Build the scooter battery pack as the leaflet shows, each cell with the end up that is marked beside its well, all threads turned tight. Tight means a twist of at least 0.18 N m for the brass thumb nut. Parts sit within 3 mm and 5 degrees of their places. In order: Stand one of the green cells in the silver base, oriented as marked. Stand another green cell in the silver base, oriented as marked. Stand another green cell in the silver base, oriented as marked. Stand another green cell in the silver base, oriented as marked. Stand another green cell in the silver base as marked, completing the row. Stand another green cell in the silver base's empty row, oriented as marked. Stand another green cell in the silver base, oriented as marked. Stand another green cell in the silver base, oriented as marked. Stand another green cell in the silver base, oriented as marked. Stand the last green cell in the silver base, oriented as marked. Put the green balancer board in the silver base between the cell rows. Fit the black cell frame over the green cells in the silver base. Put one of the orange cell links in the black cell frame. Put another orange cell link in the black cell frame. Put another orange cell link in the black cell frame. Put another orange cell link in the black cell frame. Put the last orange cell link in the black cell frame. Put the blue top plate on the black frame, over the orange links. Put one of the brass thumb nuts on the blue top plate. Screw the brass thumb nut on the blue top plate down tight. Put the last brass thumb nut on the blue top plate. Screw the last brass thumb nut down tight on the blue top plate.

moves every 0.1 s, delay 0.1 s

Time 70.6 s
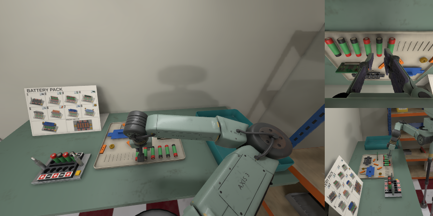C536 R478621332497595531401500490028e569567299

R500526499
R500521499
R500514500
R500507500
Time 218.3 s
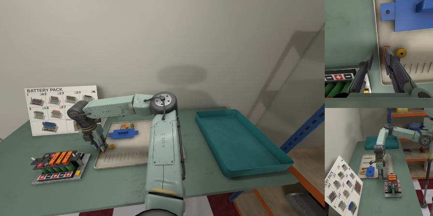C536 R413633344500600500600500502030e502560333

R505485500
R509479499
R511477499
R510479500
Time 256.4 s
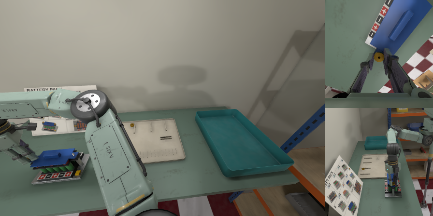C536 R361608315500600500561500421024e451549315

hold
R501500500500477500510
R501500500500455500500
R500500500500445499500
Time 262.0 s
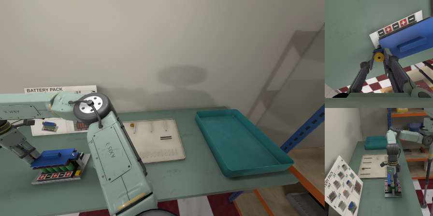C536 R360608315500600500592500461025e451552316

R501500500500553500500
R501500500500534499500
hold
R501500500500502500500
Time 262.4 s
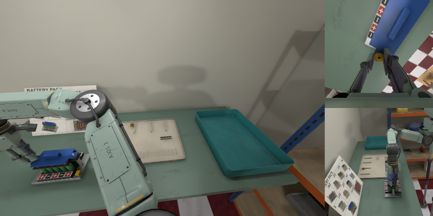C536 R361608315500600500553500415025e451549315

hold
hold
R501500500500477499510
R501500500500454499500
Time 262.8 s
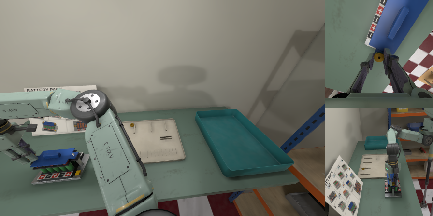C536 R361608315500600500555500416025e451549315

R501500500500443500500
R500500499500444500500
R500500500500443500500
R499500500500443500500
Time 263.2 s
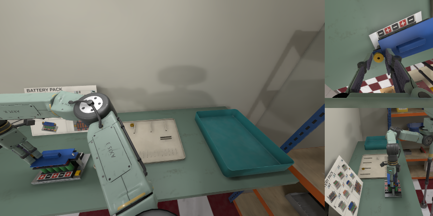C536 R361608315501600500598499481035e451552316

R500501500500443500500
R500500500500443500500
R500500500500444500500
R500500500500444500500
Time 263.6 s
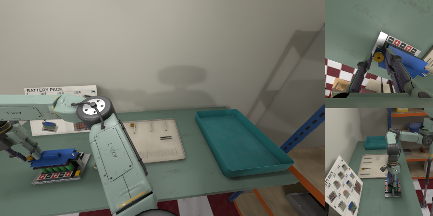C536 R361608315500600500581500559035e450556317

R500500500500443500500
R500500500500444500500
R500501500500444500500
R500500500500444500500
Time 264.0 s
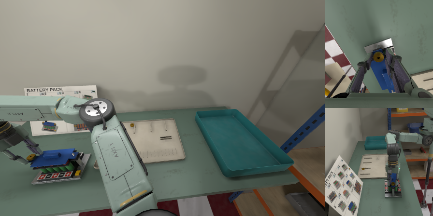C536 R361608315500600500513500599035e450558318

R500500500500444500500
R500500500500444500500
R500500500500444500500
R500500500500443500500
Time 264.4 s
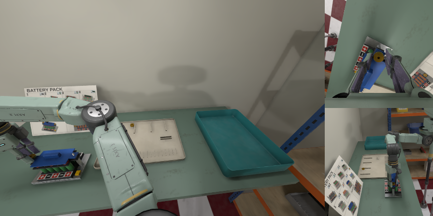C536 R361608315500600500436500577035e450560319

R500500500500444500500
R499500499500444500500
R500500499500444500500
R500501500500444500500
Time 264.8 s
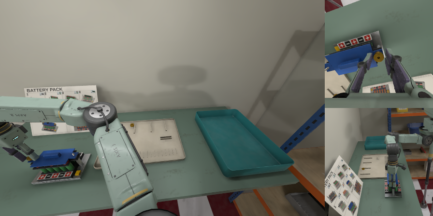C536 R361608315499600500400499506035e450562319

R500500501500444500500
R500500500500443500500
R500500500500443500500
R500500500501448500500
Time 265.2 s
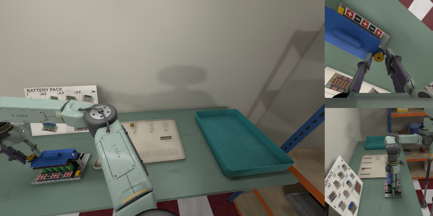C536 R361608315500600499427499431035e450564320

R500500500501467500500
R500500500500488500500
hold
hold
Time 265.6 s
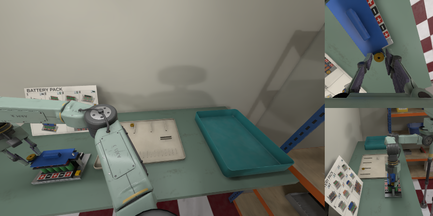C536 R361608315500600500460500408035e449565320

R500500500500523500465
R500500500500546500500
R500500500500556500500
R500500500500556500500e500500500
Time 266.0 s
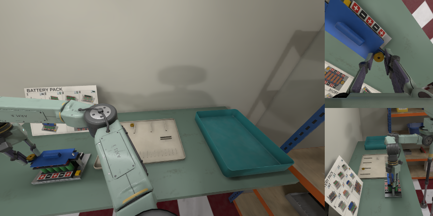C536 R361608315500600500426500432026e450564320

R500500499500557500500
R499500499500556500500
R499500500500556500500
R499500500500557500500
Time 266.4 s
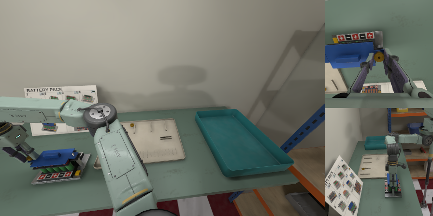C536 R361608315500600500400500508025e450563319

R499500500500556500500
R499500500500557500500
R499500500500557500500
R499500500500556500500
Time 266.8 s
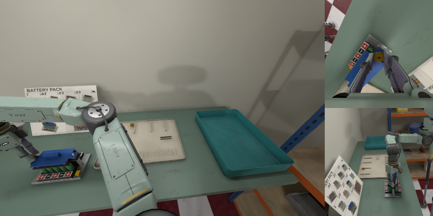C536 R361608315500600500437500578025e450561319

R499500500500556500500
R499500501500556500500
R499500501500556500500
R499500501501557500500
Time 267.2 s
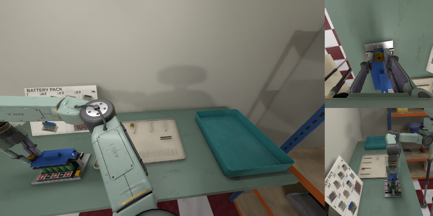C536 R361609315501600500514500599025e450559318

R499500501501556500500
R499500501501557500500
R500500501501557500500
R500501501501557500500
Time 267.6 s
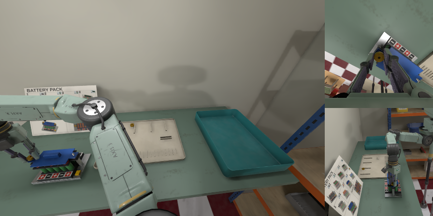C536 R361609315501600500581500558025e450557318

R500501501500557500500
R500501501500555500500
R500501501500556500500
R501501501500556500500
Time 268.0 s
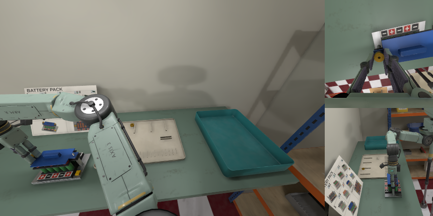C536 R360609315500600500598500481025e450554317

R501501500500557500500
R501501500500554500500
R501501500500533499500
R501501500500513499500
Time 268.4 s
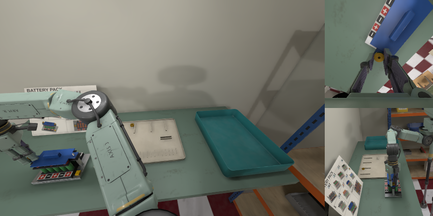C536 R360609315500600500557500418025e451550316

hold
hold
R500500500500500500500
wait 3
R501500500500476500510
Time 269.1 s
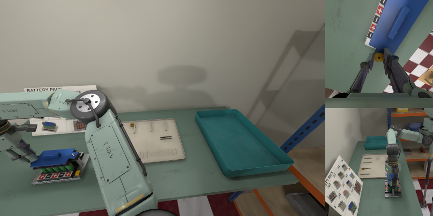C536 R360609315500600500552500415025e451550315

R501500500500454500500
R500501500500444500500
R500500500500444500500
R500500500500444500500
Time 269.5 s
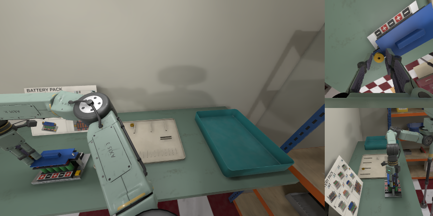C536 R361609315500600500592500462035e451552316

R500500500500444500500
R500500500500444500500
R500500500500443500500
R500500500500444500500
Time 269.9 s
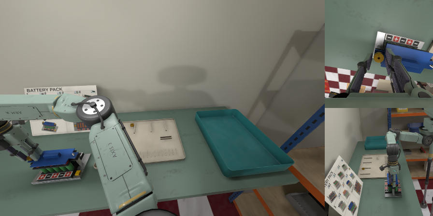C536 R361609315500600500591500542035e450555317

R500500500500445500500
R500500499500443500500
R500501500500443500500
R500501500500443500500
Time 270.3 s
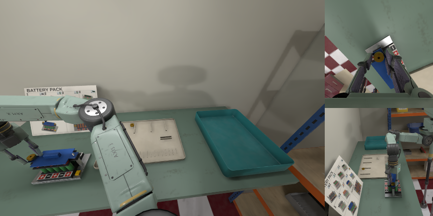C536 R361609315500600500533500594035e450558318

R500500500500444500500
R500499500500443500500
R500500500500444500500
R500500500500444500500
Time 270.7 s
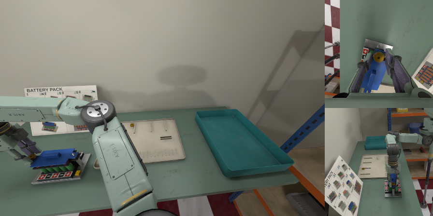C536 R361609315500600500453500588035e450560319

R500500500500444500500
R500500500500443500500
R500500500500444500500
R500500500500444500500
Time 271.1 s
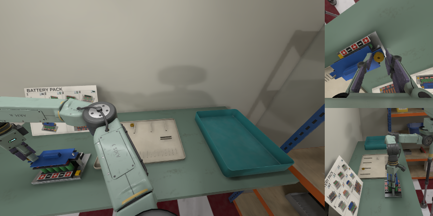C536 R361609315500600500403500526035e450562319

R500501500500445500500
R500500500500444500500
R500500500500444500500
R500500500500443500500
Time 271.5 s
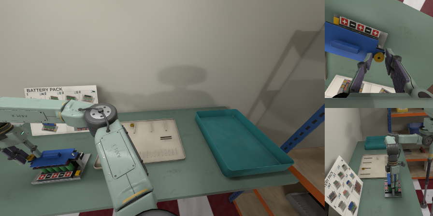C536 R361609315499600500414499449035e450564320

R500501500500447500500
R500500500500467500500
R500500500500488500500
hold
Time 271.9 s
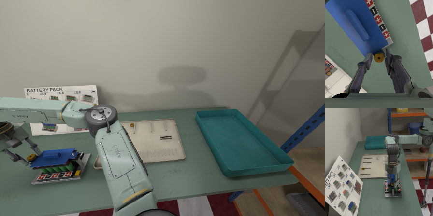C536 R361609315500600499459499409035e450565320

hold
R500500500500523500465
R500500500500545500500
R500500500500555500500
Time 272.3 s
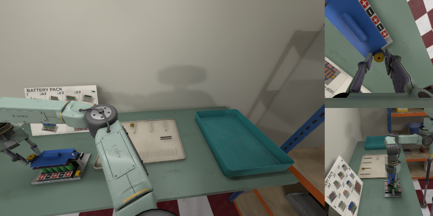C536 R361609315499600500441499419031e450565320

R500500500500556500500
R500500500500557500500
R500500500500556500500
R500500500500557500500
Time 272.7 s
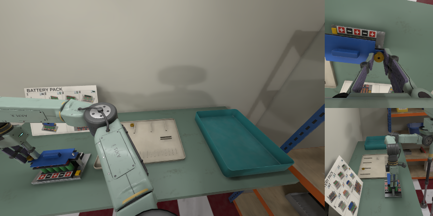C536 R361609315499600500401499487025e450563320

R500500500500556500500
R500500500500556500500e498498499
R500500500500556500500
R500500500500557500500
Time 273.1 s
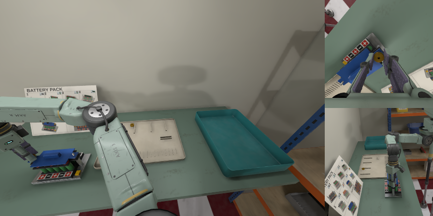C536 R361609315500600500422499563025e450561319

R500500500500557500500
R500500500500557500500
R500500500500557500500
R500500500500556500500
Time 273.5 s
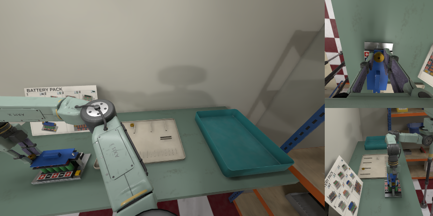C536 R361609315500600501494499600025e450559319

R500500500500556500500
R500500500500555500500
R500500500500555500500
R500500500500556500500
